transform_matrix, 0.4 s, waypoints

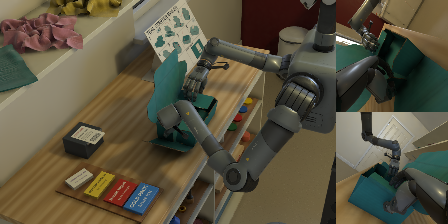R 553 -111 75, 3 50 -86, 2 86 50, 50, tips 17 15 123, 27 81 125, 6 83 124, -16 82 121. L 572 117 46, 42 -5 -91, 0 100 -5, 0, tips 17 -35 107, 24 -50 108, 6 -45 63, -14 -43 57. Base. Camera -135 1408 1248, 38 -70 -60, -89 -45 -5
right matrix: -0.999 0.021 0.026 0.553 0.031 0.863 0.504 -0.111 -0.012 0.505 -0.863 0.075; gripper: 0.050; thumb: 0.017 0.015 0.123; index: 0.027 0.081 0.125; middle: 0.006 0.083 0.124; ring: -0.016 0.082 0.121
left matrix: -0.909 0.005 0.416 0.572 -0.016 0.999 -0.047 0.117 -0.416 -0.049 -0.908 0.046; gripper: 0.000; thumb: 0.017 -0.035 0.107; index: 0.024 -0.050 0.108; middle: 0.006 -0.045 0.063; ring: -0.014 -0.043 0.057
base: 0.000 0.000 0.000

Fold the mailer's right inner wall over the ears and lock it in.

right matrix: -0.992 -0.015 0.122 0.552 0.033 0.922 0.387 -0.109 -0.118 0.388 -0.914 0.061; gripper: 0.045; thumb: 0.017 0.019 0.124; index: 0.027 0.079 0.124; middle: 0.006 0.080 0.124; ring: -0.015 0.078 0.121
left matrix: -0.916 0.010 0.401 0.572 -0.009 0.999 -0.046 0.118 -0.401 -0.046 -0.915 0.042; thumb: 0.021 -0.047 0.103; index: 0.023 -0.038 0.098; middle: 0.006 -0.045 0.064; ring: -0.013 -0.043 0.057
base: 0.000 0.000 0.001
